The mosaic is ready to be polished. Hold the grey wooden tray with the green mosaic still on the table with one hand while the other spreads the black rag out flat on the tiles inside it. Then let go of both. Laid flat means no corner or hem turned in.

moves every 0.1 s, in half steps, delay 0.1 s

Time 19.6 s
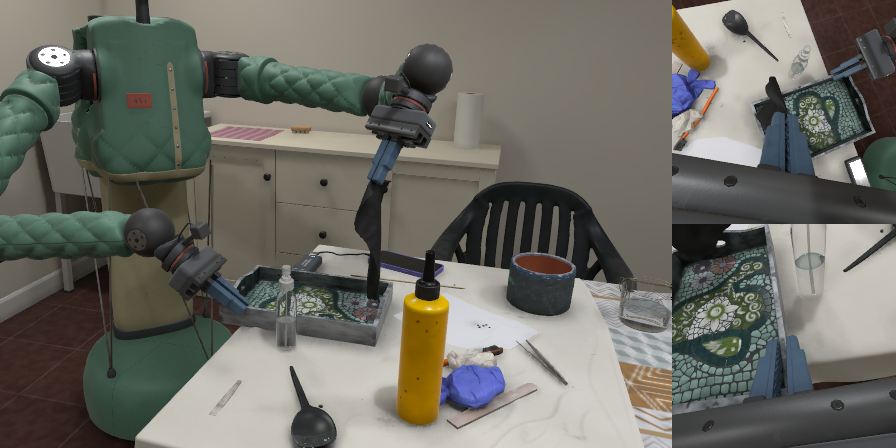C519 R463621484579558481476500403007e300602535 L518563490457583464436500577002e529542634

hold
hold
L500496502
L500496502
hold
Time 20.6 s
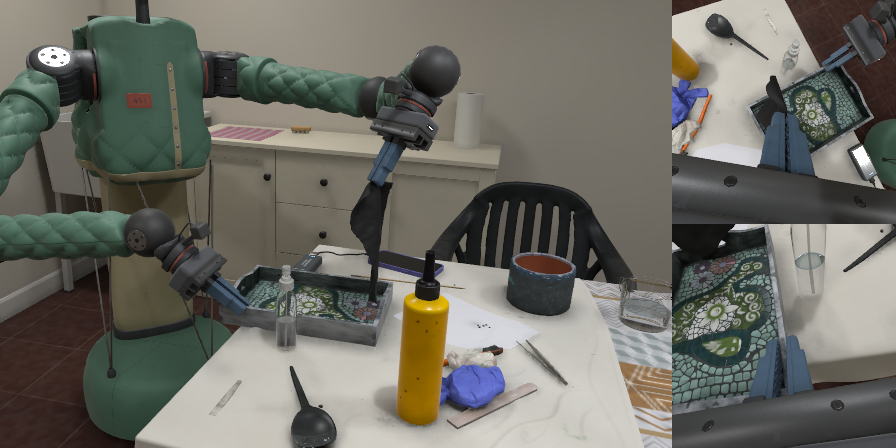C519 R463621484579558481476500403007e300602535 L518563490455583467441500581002e528542633

hold
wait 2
L500518500
L500540498e485516481
L484546501500500498500e487526489
L465536509498498498500e496528496
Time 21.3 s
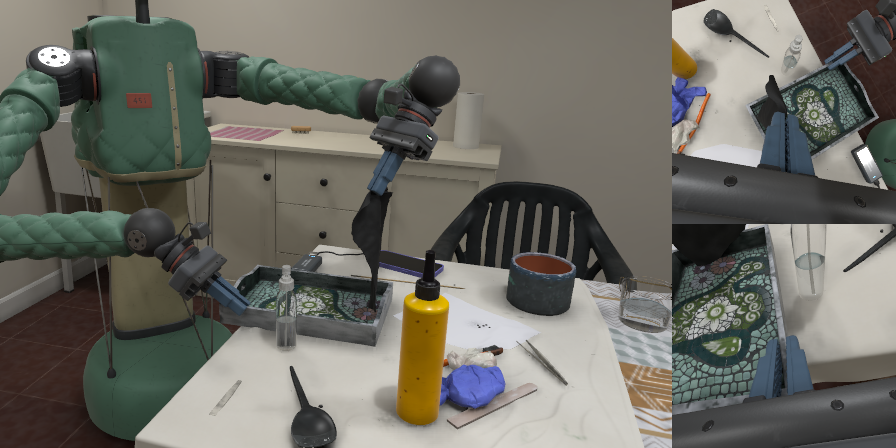C519 R463621484579558481476500403007e300602535 L518569490455583467441500581002e528544634

L449530516498494496500
L447528520500492496500
L447528520500490496500
L449532518498490496500
L453536519498488494500
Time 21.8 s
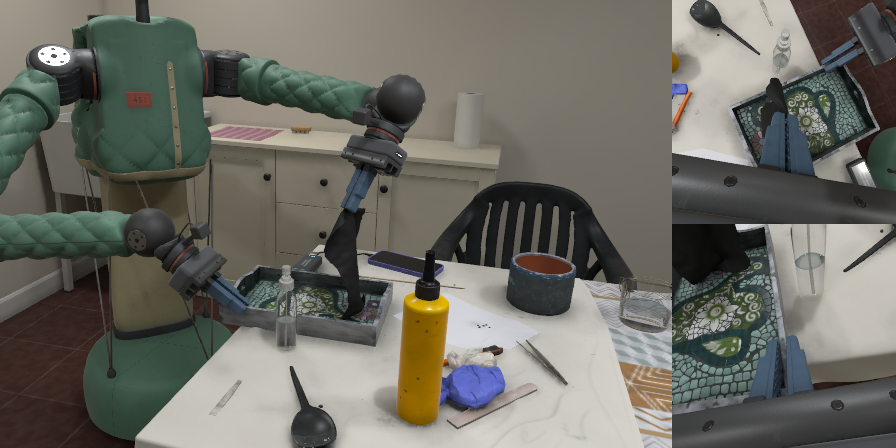C519 R463621484579558481476500403007e300601535 L505578494461584463435503576002e532550641

L455542521498488494500
L457542519498486494500e503520508
L457540519498486494500e503516508
L457540519498486494500e500516504
L457542517498486494500
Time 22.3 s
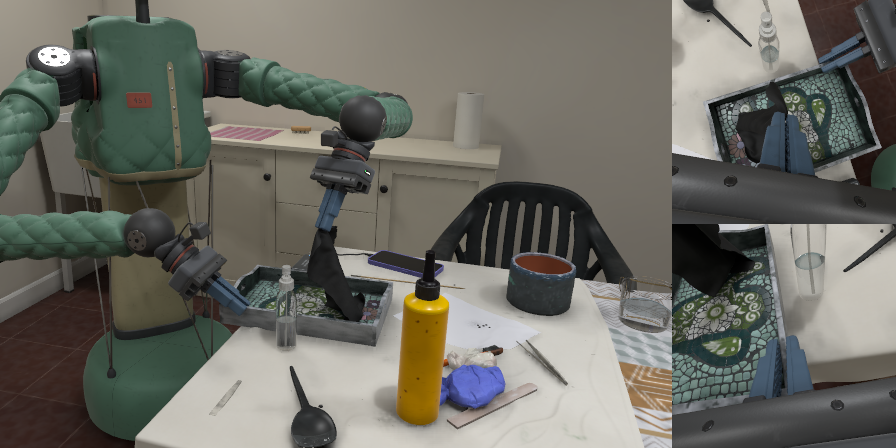C519 R463621484579558481476500403007e300602535 L494589499470585457427509567002e535553647

L459542517498486494500
L459542517498486494500
L459544517498486494500
L459542515496486494500
L459544515495484492500
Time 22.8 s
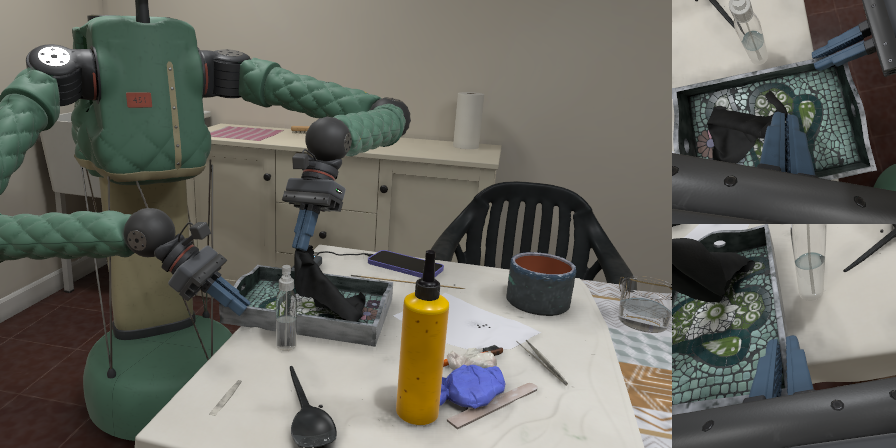C519 R463621484579558481476500403007e300602535 L484601502480585451419514557002e536557649

L461544513495482492500
L461546511493482492500e487524483
L461546509493482492500e487522483
L463544509493482492500
L465544511495484492500
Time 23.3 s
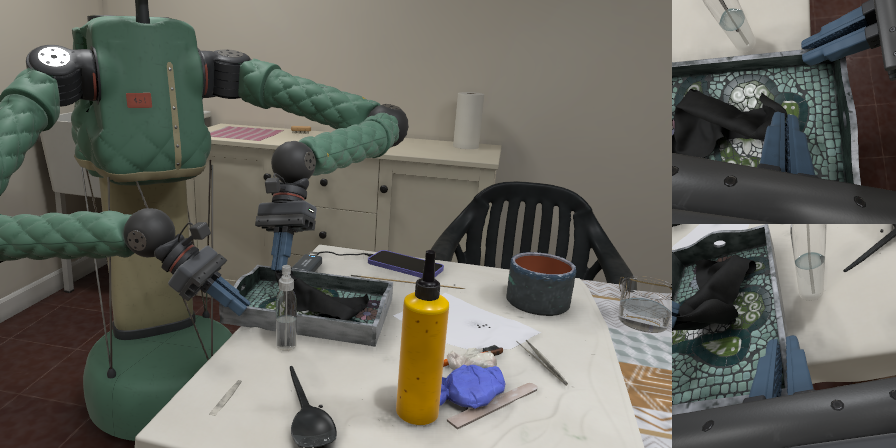C519 R463621484579558481476500403007e300602535 L474613505494583445413522543002e534562648

L469544510496486494500
L474538508496488496510
L482536505496488496506
L490528505498492496517
L494516502
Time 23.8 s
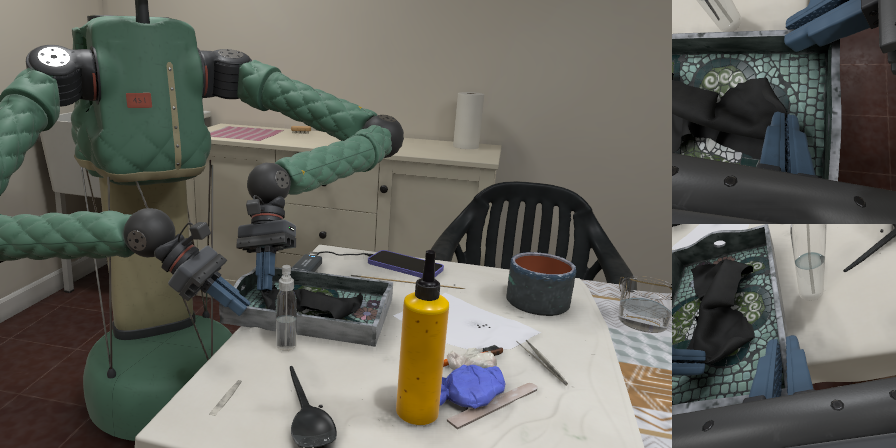C519 R463621484579558481476500403007e300602535 L468624506503581442410527533006e531569646

L498502502498498498500
L500492502
L500482502500500500500
L504454500
L510432499504498500500e501464484
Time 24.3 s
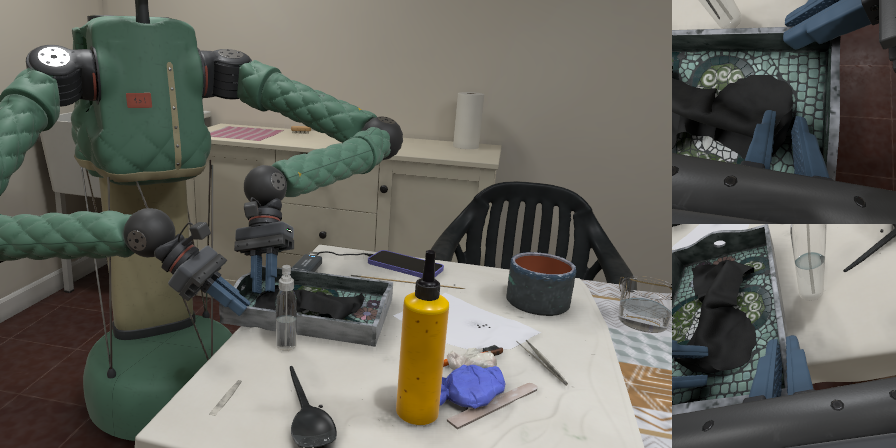C519 R463621484579558481476500403007e300602535 L468621506504581442409528532019e532568646

L520428495516496499500
L525444490528494500500
L527460486534492502500
L529470486538490501500
L531474486540490499500
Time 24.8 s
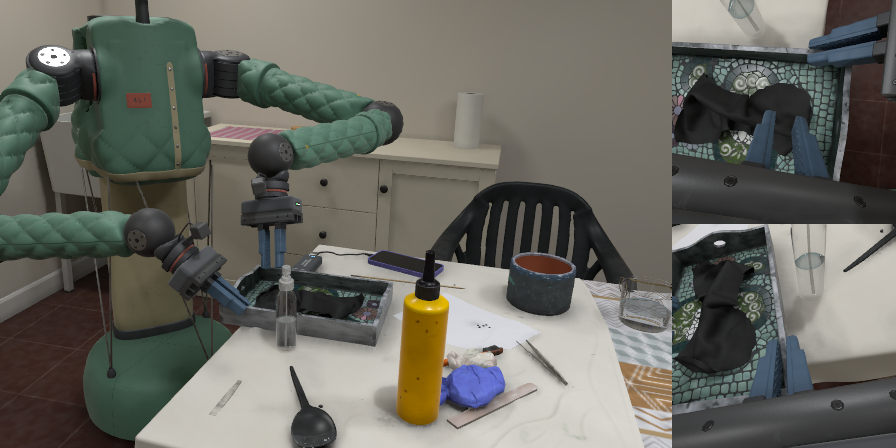C519 R463621484579558481476500403007e300602535 L475609503507592462408520532019e529556637

L529472486538492499500
L529472488538492499500
L529472490538490499500
L529470488538490499500e443468426
L529472490538490499497
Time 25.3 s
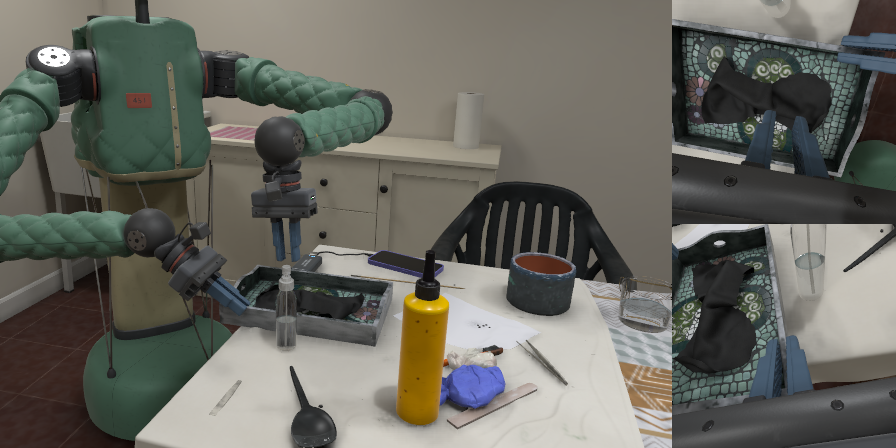C519 R463621484579558481476500403007e300602535 L482603499509600496405510530019e519547622

L529468488538490499500
L527470488538492499500
L529468488536492499500
L527472490534492498500
L518480497522494498500
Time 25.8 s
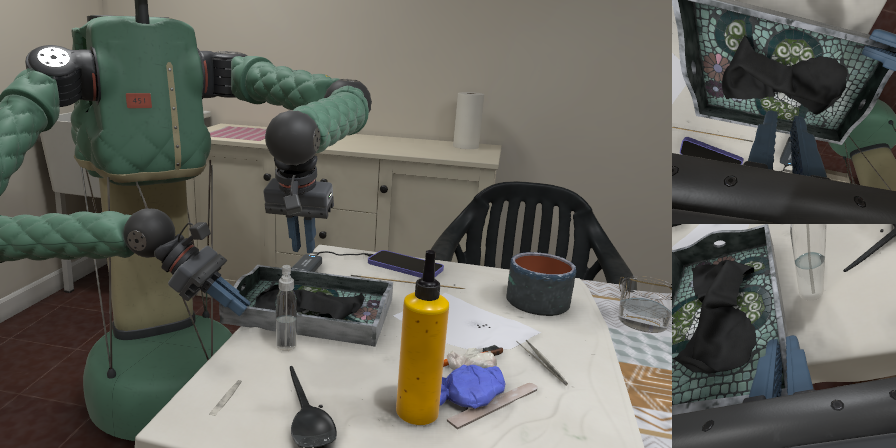C519 R463622484579558481476500403007e300602535 L490595495508595530403500524016e503540606

hold
hold
R502496504
L500504506498500500526
L504534522486500503500
